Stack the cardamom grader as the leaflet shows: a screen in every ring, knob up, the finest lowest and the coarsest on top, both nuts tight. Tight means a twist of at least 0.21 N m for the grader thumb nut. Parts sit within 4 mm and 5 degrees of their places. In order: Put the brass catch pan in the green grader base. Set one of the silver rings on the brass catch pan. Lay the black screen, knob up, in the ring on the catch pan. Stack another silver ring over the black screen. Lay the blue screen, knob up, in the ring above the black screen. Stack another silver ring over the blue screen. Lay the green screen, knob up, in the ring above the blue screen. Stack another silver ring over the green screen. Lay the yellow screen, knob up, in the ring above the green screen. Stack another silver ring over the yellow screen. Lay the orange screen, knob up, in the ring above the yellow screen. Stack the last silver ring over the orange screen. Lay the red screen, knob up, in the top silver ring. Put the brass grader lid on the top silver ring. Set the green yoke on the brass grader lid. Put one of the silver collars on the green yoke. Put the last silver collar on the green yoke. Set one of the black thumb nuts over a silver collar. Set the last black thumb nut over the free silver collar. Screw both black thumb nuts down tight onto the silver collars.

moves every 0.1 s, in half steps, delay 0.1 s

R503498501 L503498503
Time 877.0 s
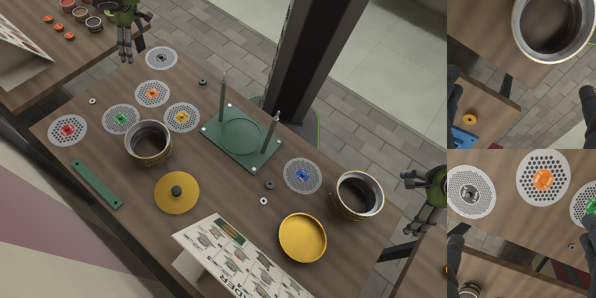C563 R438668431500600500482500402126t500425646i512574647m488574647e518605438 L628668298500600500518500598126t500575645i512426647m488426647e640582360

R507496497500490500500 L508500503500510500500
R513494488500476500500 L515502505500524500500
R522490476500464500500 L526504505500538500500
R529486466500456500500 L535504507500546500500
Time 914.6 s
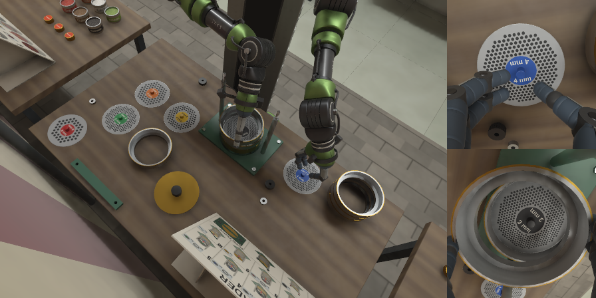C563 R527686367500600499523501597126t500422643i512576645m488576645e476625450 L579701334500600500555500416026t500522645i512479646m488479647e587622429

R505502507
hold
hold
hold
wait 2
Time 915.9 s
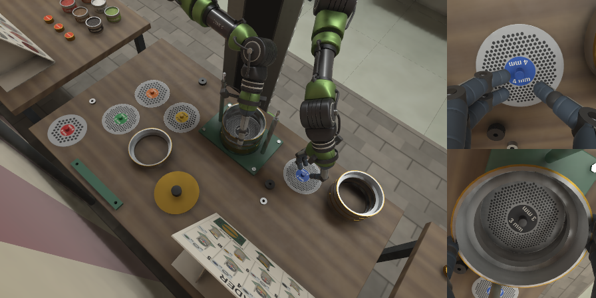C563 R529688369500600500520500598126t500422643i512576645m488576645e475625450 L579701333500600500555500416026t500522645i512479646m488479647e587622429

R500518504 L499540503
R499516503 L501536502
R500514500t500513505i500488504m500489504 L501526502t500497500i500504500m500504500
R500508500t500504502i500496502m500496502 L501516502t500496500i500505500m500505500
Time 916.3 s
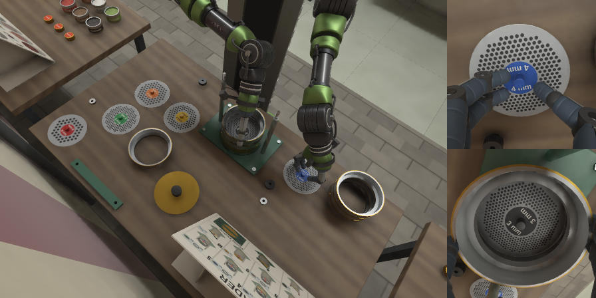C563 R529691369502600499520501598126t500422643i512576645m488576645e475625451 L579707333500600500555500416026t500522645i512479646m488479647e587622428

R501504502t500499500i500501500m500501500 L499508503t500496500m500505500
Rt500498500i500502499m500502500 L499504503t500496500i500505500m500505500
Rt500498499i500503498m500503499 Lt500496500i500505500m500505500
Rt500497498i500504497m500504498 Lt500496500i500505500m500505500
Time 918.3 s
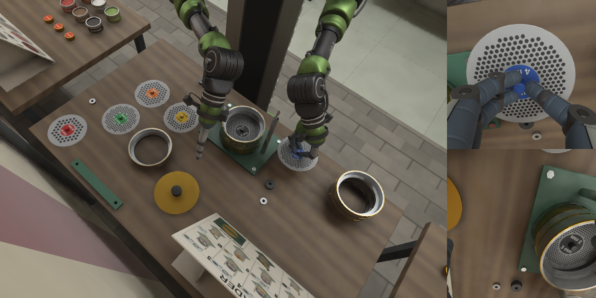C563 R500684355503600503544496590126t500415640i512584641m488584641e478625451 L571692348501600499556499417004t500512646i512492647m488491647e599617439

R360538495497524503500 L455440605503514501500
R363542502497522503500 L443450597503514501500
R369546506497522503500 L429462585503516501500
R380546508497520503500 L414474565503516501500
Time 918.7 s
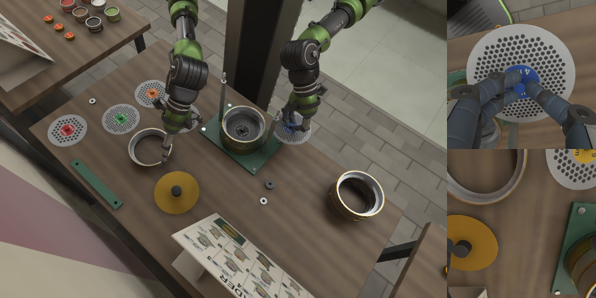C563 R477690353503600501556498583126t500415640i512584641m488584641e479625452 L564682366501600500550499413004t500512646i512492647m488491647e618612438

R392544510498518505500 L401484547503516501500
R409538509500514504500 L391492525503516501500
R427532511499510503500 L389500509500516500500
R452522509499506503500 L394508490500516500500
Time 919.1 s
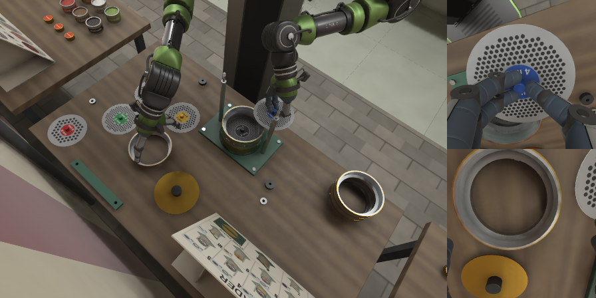C563 R459697354501600500564499576126t500415640i512584641m488584641e480625452 L550678374500600500542500409004t500512646i512492647m488491647e622615421

L404514477500514500500
L421522472500512500500
L440524470500510500500
L464520480
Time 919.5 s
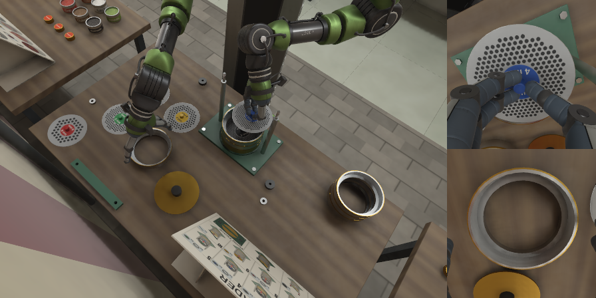C563 R453700355500600500566500575126t500415640i512584641m488584641e480625451 L533680371501600500534500406004t500512646i512492647m488491647e609621414

hold
hold
hold
hold
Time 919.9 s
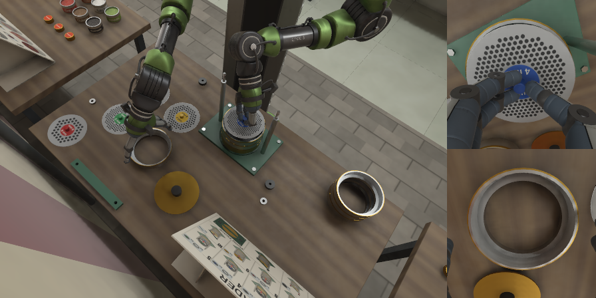C563 R453700355500600500566500575126t500415640i512584641m488584641e480625451 L529683368501600500531500405004t500512646i512492647m488491647e604622413

R500510500 L500506500502500504500
R502522499 L500514500504500505500
R502532499 L500522500
R502536499 L503528501503500503500
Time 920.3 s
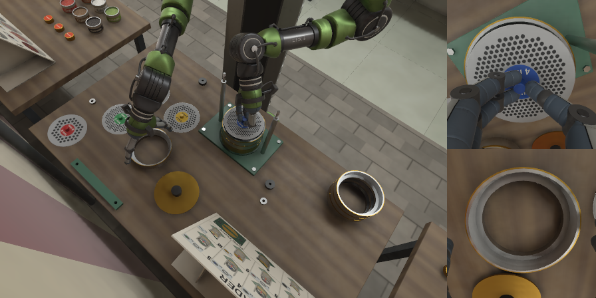C563 R453702355500600500566500575126t500415640i512584641m488584641e480625450 L529684368499600501531502405004t500512646i512492647m488491647e605622414

R500532500 L501530502
R501524502t500504503i500496503m500495503 L501530502
R501514502t500505503i500495503 L501526502
R501508502t500506503i500494503m500495503 L501520502t500497499
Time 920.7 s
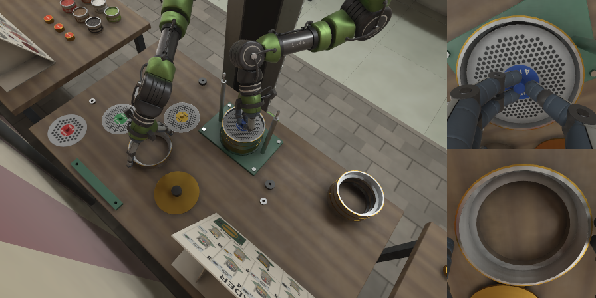C563 R453707355500600500566500575126t500417641i512582642m488581642e480625449 L529689368498600502531503405004t500512646i512492647m488491647e604622414

Rt500506504i500494504m500495503 L501512502t500500499i500499499m500500499
Ri500495503m500498501 L501506502t500505500i500493500m500493500
Rt500502501i500498501m500497501 Lt500509500i500489500m500489500
Rt500509503i500492503m500492503 Li500489500m500489500
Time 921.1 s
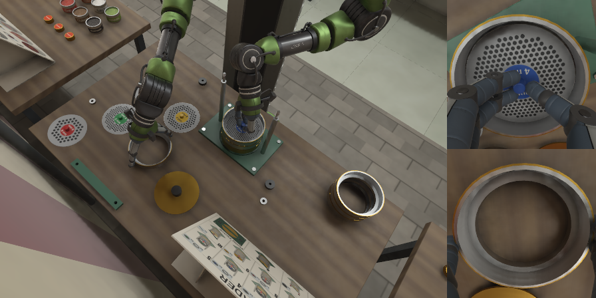C563 R453707355500600500566500575126t500421644i512579644m488579644e480625448 L529692368498600502531503405009t500515645i512488646m488488647e604622414

Rt500516505i500487504m500487505 Lt500507500
Rt500518506i500486505m500486505 L501498502m500497500
R501498502t500519506i500484505m500484506 L501494502t500504500i500499500
R501492502 L500490500
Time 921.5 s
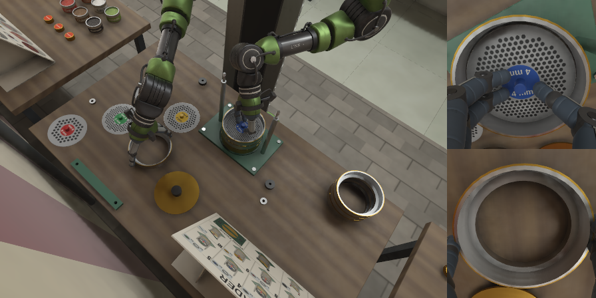C563 R453707355500600500566500575126t500423644i512578644m488577644e480625449 L529692369498600502531503405026t500522645i512479646m488480647e604622414

R501484502 L500480500t500499500
R503472501 L501470497t500503500i500495500m500495500
R518458501500498500500 L502456488499496498500t500507500i500491500m500491500
R539448499500494500500 L504446472497492499500t500504500i500496500m500495500
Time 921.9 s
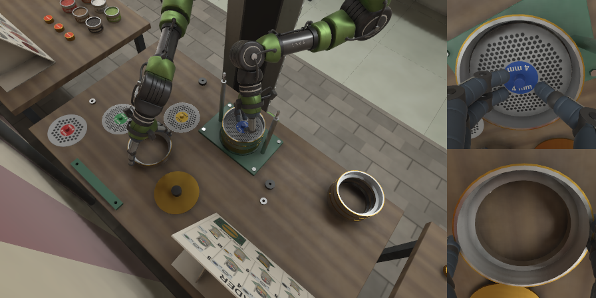C563 R453705355500600500566500575126t500423644i512577645m488577645e480625449 L529688368498600502531503405030t500524645i512477646m488477647e604622414

R562440498500490500500 L506436452497486499500t500509500i500490500m500490500
R582434499500486500500 L513430436495482498500t500504500i500496500m500496500
R600432500501482497500 L520430423495480498500t500510500i500489500m500489500
R613430501501480497500 L530434414495478498500t500503500i500497500m500497500
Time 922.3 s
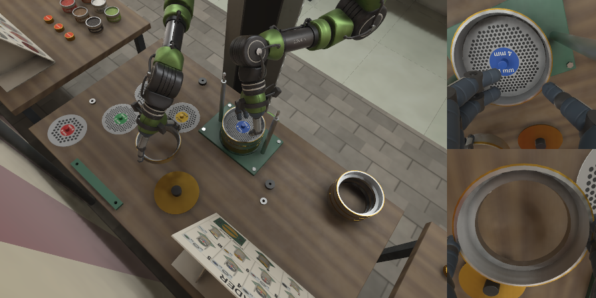C563 R463696354500600500562500578126t500423644i512577645m488577645e480625453 L530678360499600501539501408047t500532645i512469647m488469647e601623415

R622430502501478497500 L543444405497478499500t500510500i500490500m500490499
R630434505502478499500 L557454401497478499500t500504500i500496500m500497499
R636440509502476499500 L571468399499480498500t500511500i500489500m500489500
R640446514499474498500 L585480402499480498500t500503500i500496500m500496500
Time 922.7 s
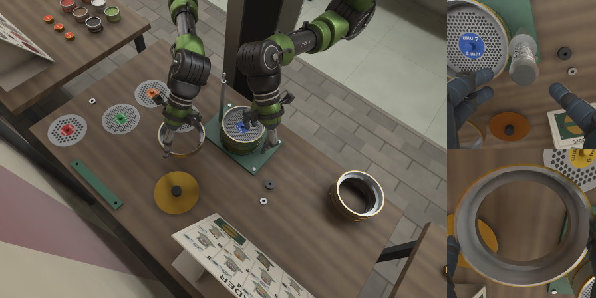C563 R483685354500600501552500585126t500423644i512577645m488577645e478625454 L537669344499600500550500413062t500540645i512461647m488461646e594624416

R640456520499474498500 L603490408499482498500t500510500i500490500m500489500
R641468527499474498500 L615498418497486499500t500504500i500496500m500496500
R633480534500474500500 L627506430497488499500t500511500i500489500m500489500
R624490540499474498500 L635512440499492498500t500504500i500496500m500496500
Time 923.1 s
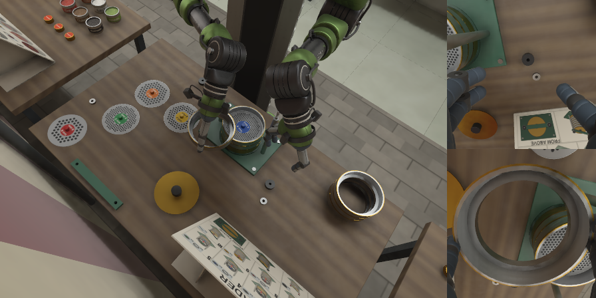C563 R505678358500600500539500592126t500423644i512577645m488577645e476625453 L553667329499600500558500418079t500549646i512453647m488452647e589624416

R611500545499476498500 L639520449500494500500t500510500i500489500m500490500
R597508547499478498500 L640524456500494500500t500504500i500496500m500496500
R575516545500482500500 L639528460t500511500i500488500m500489500
R553520539502484499500 L641532464t500505500i500496500m500495500
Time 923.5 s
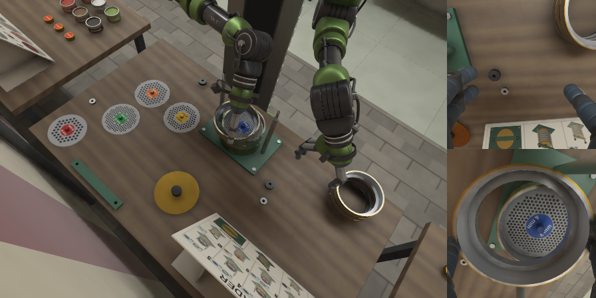C563 R523678364500600499526501597126t500423644i512577645m488577645e476625450 L576671320499600501561501421097t500558646i512444647m488444647e585624418

R530516526 L639536469t500511500i500489500m500489500
R515510515 L635542475t500505499i500495499m500495499
R505502507499498498500 L622546480t500511499i500488499m500488499
R502500504 L607548482t500505500i500495500m500495500
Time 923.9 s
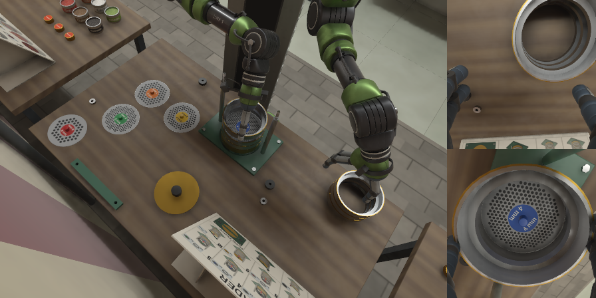C563 R529681368500600500521500598126t500423644i512577645m488577645e475625450 L598677315499600501562501421117t500568646i512433647m488434647e582625415

L583552487t500511497i500489497m500489497
L562550492t500512494i500488494m500488494
L535536496
hold
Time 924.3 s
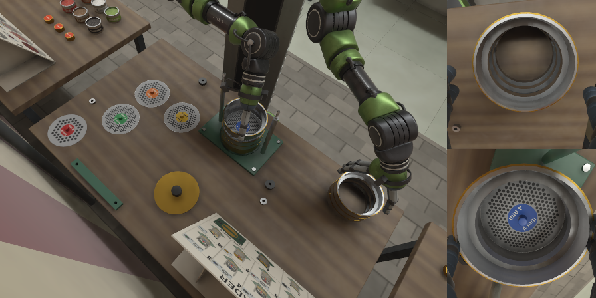C563 R529681368500600500521500598126t500423644i512577645m488577645e475625451 L612685312499600500562501421126t500581642i512420643m488420643e581625410

L505506502
Lt500501500
hold
hold
R501504502499500498500
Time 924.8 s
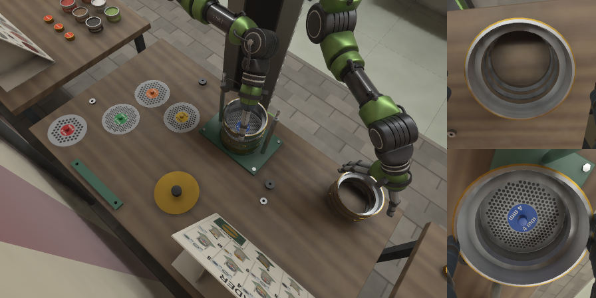C563 R529681368500600500521500598126t500423644i512577645m488577645e475625451 L613687312499600500562500421126t500585640i512416641m488416641e581625409

R499510503498500496500
R500516504
R500516504
R499514503
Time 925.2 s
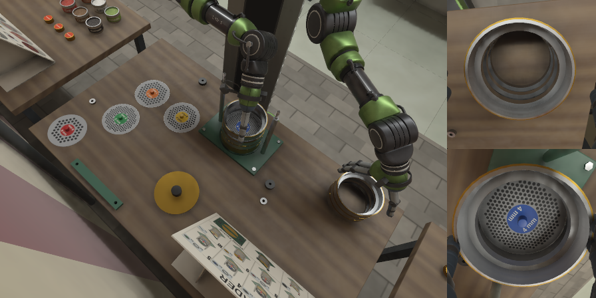C563 R529683369502600499521500598126t500423644i512577645m488577645e475625451 L613687312499600500562500421126t500585640i512416641m488416641e581625409

R501512502t500513504i500489504m500488504
R499508503t500504502i500496502m500496502
R499506503t500499500i500501500m500501500
Rt500498499i500502498m500502498
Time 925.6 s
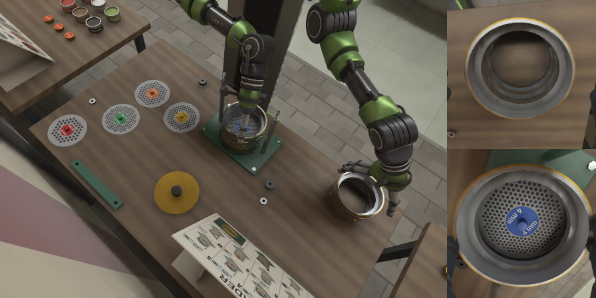C563 R529685369502600499521500598126t500422643i512577645m488577645e475625451 L613687312499600500562500421126t500585640i512416641m488416641e581625409

R499500503t500498498i500503498m500503498
Rt500497497i500504497m500504497
Rt500497498
R501494502m500504498
R501488502t500498499i500502499
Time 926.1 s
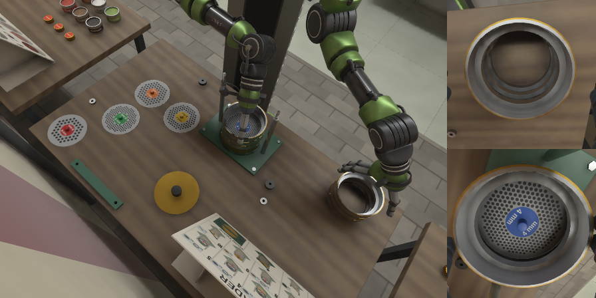C563 R529686369502600499521500598126t500418641i512582642m488582642e475625451 L613687312499600500562500421126t500585640i512416641m488416641e581625409

R501478502
R498470501t500502502i500498502m500495503
R488462496502504499500t500508505i500497503m500493504
R476456488504512498500t500510505i500492505m500490505
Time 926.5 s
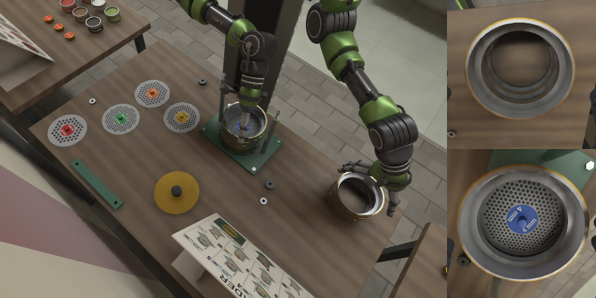C563 R529683369502600499521500598126t500416640i512583641m488583641e475625451 L613687312499600500562500421126t500585640i512416641m488416641e581625409

R454458478506520500500t500501500i500498501m500498501
R435466468506526500500t500504501i500494502m500495502
R416478463506530500500t500505501i500495502m500498501
R401488465504534500500t500513502i500489502m500489501
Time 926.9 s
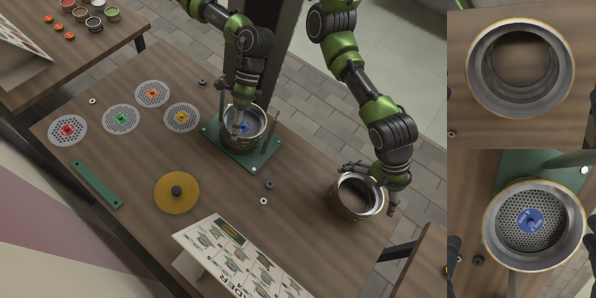C563 R523676365503600502529497596126t500423644i512578645m488576645e476625451 L613687312499600500562500421126t500585640i512416641m488416641e581625409

R387498473503538501500t500508501i500489501m500487501
R377508484501540502500t500509500i500487500m500487500
R369516498499540503500i500489500m500495500
R364524511497542503500t500508500m500493500
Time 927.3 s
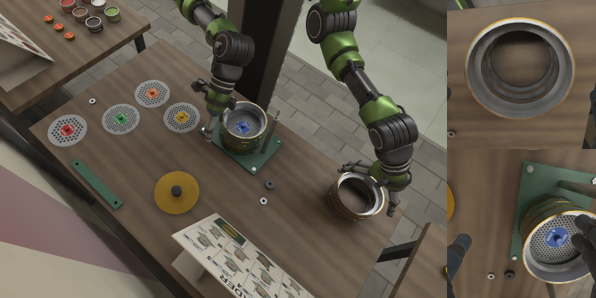C563 R506675360504600504548495587112t500435646i512564647m488562647e477625452 L613687312499600500562500421126t500585640i512416641m488416641e581625409

R363530524497542503500i500495500
R362534533497542503500t500509500i500495500m500492500
R363538539497542503500t500505500i500495500m500495500
R362540544498542505500t500508500i500491500m500492500
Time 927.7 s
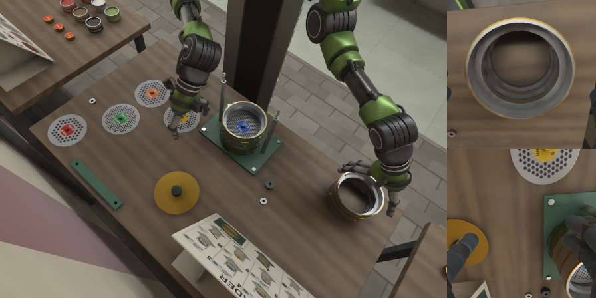C563 R483680362504600502567496574095t500443645i512556646m488555647e477624459 L613687312499600500562500421126t500585640i512416641m488416641e581625409

R365544549500540504500t500502500i500498500m500499500
R366544553500540504500t500507500i500495500m500495500
R368546557500538504500t500507500i500493500m500494500
R370546558500538504500t500512500i500488500m500488500
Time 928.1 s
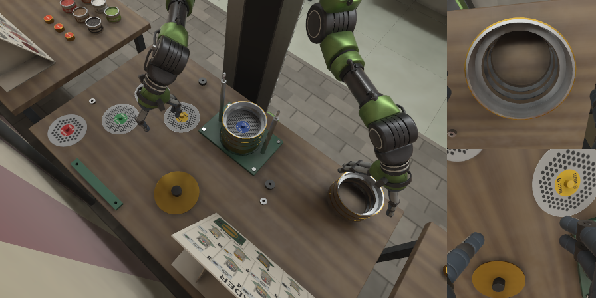C563 R461687369503600501583497556084t500449645i512550647m488550647e481623464 L613687312499600500562500421126t500585640i512416641m488416641e581625409

R375546558500534504500t500512500i500488500m500488500
R380544556500532504500t500512500i500488500m500488500
R388542553500530504500t500502500i500499500m500499500
R399536548500526504500t500506499i500495499m500495499
